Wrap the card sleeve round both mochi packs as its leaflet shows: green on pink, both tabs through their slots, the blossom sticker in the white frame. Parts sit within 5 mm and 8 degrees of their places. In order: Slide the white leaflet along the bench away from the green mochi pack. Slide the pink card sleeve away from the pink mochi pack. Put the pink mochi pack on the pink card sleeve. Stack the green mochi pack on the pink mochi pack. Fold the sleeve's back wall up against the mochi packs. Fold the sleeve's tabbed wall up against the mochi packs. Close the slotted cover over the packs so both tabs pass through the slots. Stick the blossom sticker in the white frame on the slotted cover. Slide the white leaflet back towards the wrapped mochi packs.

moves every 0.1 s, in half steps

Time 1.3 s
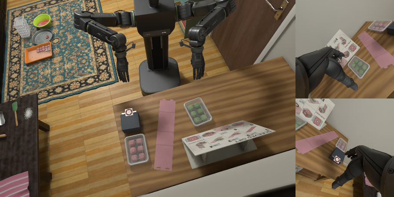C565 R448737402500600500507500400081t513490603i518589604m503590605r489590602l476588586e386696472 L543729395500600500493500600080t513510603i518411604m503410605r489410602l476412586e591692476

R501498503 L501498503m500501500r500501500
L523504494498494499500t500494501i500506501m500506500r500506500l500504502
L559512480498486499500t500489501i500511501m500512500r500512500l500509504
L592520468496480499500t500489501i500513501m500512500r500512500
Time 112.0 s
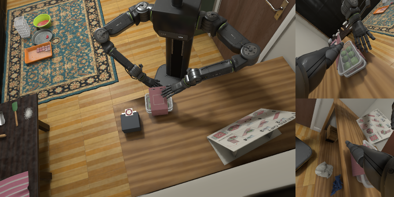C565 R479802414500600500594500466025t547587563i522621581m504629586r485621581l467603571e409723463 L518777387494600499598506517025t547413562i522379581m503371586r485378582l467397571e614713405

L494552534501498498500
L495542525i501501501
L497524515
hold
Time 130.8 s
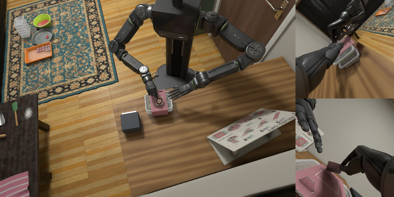C565 R489777379526559423520419445000t513533604i514541605m505538553r491536547l482535543e420766479 L529785388487599497597514518023t547413562i522379581m504374589r486381586l467397571e624718412

R493516514
R491516513
R492516512
R492518512
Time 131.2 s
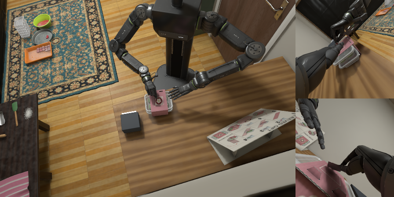C565 R487780381526559423520419445000t513533604i514541605m505538553r491536547l482535543e420768482 L529785388487599497597514518023t547413562i522379581m504374589r486381586l467397571e624718412

R493518510
R494518508
R496516507
R496514507
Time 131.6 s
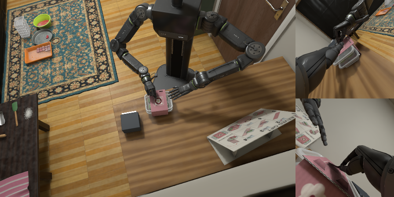C565 R486784382526558423520419445000t513533604i514541605m505538553r491536547l482535543e421770485 L529785388487599497597514518023t547413562i522379581m504374589r486381586l467397571e624718412

R497508505
hold
R499500502
hold
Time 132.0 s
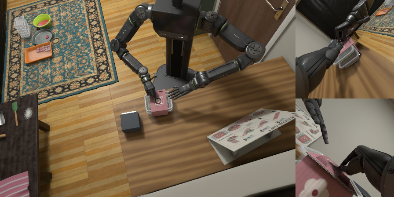C565 R486785382526559423520419445000t513533604i514541605m505538553r491536547l482535543e422770486 L529785388487599497597514518023t547413562i522379581m504374589r486381586l467397571e624718412

hold
L483500486488498492500
L467500470476498486500e454490464
L453502459469498482500e441494455
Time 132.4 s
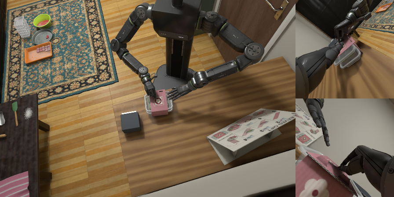C565 R486785382526559423520419445000t513533604i514541605m505538553r491536547l482535543e422770486 L526785385491599491598511518023t547413562i522379581m504374589r486381586l467397571e620718409

L450500456466498479500
L451502458466496479500
L454504461468496483500
L465510474476498489500
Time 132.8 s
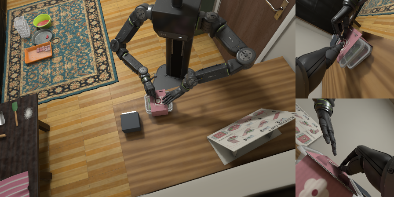C565 R486785382526559423520419445000t513533604i514541605m505538553r491536547l482535543e421770485 L518786377503596472598502518023t547413562i522379581m504374589r486381586l467397571e609718402

L476518486
L489522495
L496524499
L499520502
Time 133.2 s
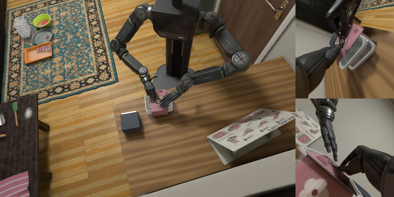C565 R486785382526559423520419445000t513533604i514541605m505538553r491536547l482535543e421770485 L515790374506594467598501518023t547413562i522379581m504374589r486381586l467397571e605721400

L501520503498500499500
L501518503
L501518503
Lm501498497
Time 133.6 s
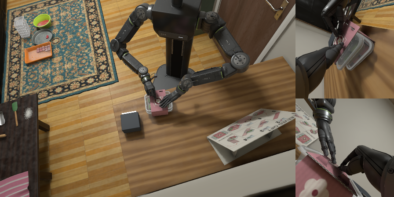C565 R486785382526558423520419445000t513533604i514541605m505538553r491536547l482535543e421770485 L515793374505594466598501518025t547413562i521378579m502372587r486381586l467397571e605724400

Li501502502
L498508499i502502503m503499498
hold
Li503502503m503499498
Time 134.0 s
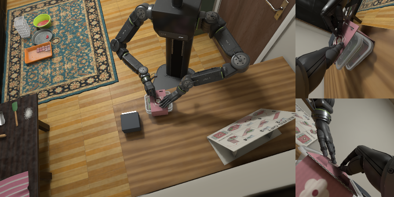C565 R486785382526558423520419445000t513533604i514541605m505538553r491536547l482535543e421771485 L515793374504594466598503518026t547413562i521377578m502371586r486381586l467397571e605724400

R500500500501500498500t503512495i502489495 Li503503504m503500498
R501496498507500500500t501504499i501496499 L499506502i503504505m504500497
R501496496514500500500t500499500i500501500 Li503505506
R500494493521500502500i499501500 Lm503502499
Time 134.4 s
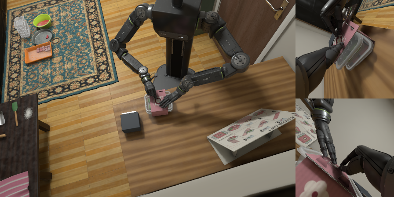C565 R486784382526561425520421442000t513533604i515542605m505538553r491536547l482535543e420768483 L515793374504594466598503518026t547413562i522377579m504371584r486381586l467397571e605724400

R500496493523500501500t500498500i500501500 Lm503501498
R503496492523498501500t500498500i499503500 Li503506506m501501499
R500498493522498503500t500495500i498511501m500500501r500499501l500500501 Lm501500500
R501498496515500503500t500494500i497515500m500499505r500498503l501498502 Li504506506m499500503
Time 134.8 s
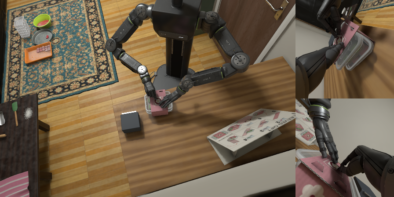C565 R486784381526571435520430432000t512530604i514542605m505538553r491536547l482535543e416760477 L515793374504594466598503518025t547413562i521378579m506372582r486381585l467397571e605724400

R498500499t500493501i498514500m500500505r500499505l500498504 Lm498500503
R497500505t501493501i500505499m500500505l500499503
R493500507t501494501i500500499m500501503r500500502l500500502 Lm498501502
R493498507m500500502r500500502l500500501
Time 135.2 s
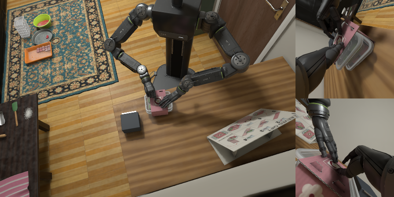C565 R486784381525574437521432429008t513525604i513554605m506537559r491534552l482533547e415758476 L515793374504594466598503518026t547413562i522378579m504371584r486381585l467397571e605724400

Ri500498500m500500502l500500501 Li505506506m498501502
Rr500500502l500500501
Rm500500502r500500502l501500501 Li505506507m499502503
Rt498497501l501500501
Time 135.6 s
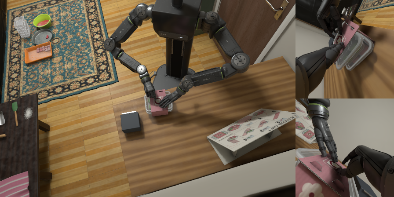C565 R486784381525574437521432429008t514524604i513552605m506537561r492534554l482533548e414758476 L515793374504594466598503518026t547413562i522378578m503370584r486381585l467397571e605724400

Rl500500501
R494500506m500499501r500500501l500500502 Li504508509m500502503
R489500509t498497500 Li504509509
R484494516t498498500 Li504509510
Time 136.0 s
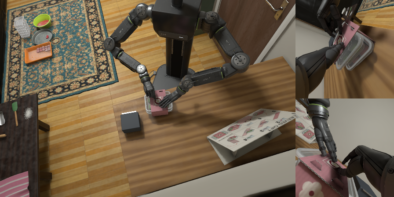C565 R485784382525574437521432429008t513524605i513552605m506537562r492534555l482533550e414757477 L515793374504594466598503518026t547413562i522378580m503371586r486381585l467397571e605724400

R482484524t498494500i500504500
R481470543t499489500i500509500 Li504509509
R481458564t501492500i500511500 Lm500505505
R481446586t501497500 Lm500501501
